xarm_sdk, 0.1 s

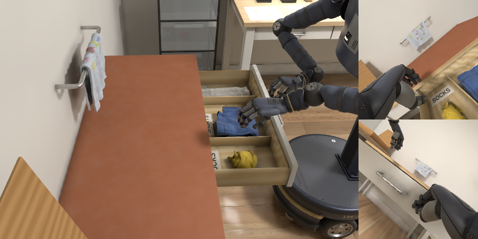R 356 -41 666, 65 23 -73, 69 24 69, 0, tips 13 47 120, 23 49 125, 3 50 125, -13 51 121, -28 52 110. L 554 310 822, 42 -3 -91, -90 7 -42, 36, tips 15 -22 124, 21 -72 125, 4 -72 125, -12 -72 122, -28 -74 109. Base. Camera 806 1179 1550, -2 -77 -63, -100 2 0
right.set_servo_cartesian([356.0, -40.8, 665.8, 136.5, -0.2, 109.3])
right.set_gripper_position(0)
right.move_thumb(13.3, 47.1, 120.2)
right.move_index(23.4, 48.7, 125.2)
right.move_middle(3.2, 49.8, 124.7)
right.move_ring(-12.8, 50.7, 121.2)
right.move_little(-27.8, 52.5, 109.5)
left.set_servo_cartesian([553.5, 309.8, 822.4, -155.0, 0.3, -94.5])
left.set_gripper_position(315)
left.move_thumb(15.1, -21.6, 124.3)
left.move_index(20.9, -72.1, 125.3)
left.move_middle(4.3, -72.3, 125.0)
left.move_ring(-12.4, -71.9, 122.0)
left.move_little(-27.7, -73.9, 109.0)
base.move(0.0, 0.0, 0.0)

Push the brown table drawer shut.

right.set_servo_cartesian([357.2, -40.8, 664.8, 136.1, 0.0, 109.3])
right.move_thumb(12.1, 42.0, 120.3)
right.move_index(24.1, 51.3, 126.1)
right.move_middle(3.2, 52.8, 125.7)
right.move_ring(-12.7, 50.6, 121.1)
right.move_little(-27.7, 52.5, 109.5)
left.set_servo_cartesian([553.7, 309.8, 822.4, -155.0, 0.2, -94.5])
left.move_thumb(15.0, -21.7, 124.3)
left.move_index(20.5, -72.3, 125.4)
left.move_middle(3.8, -72.5, 125.0)
left.move_little(-27.7, -74.0, 109.0)
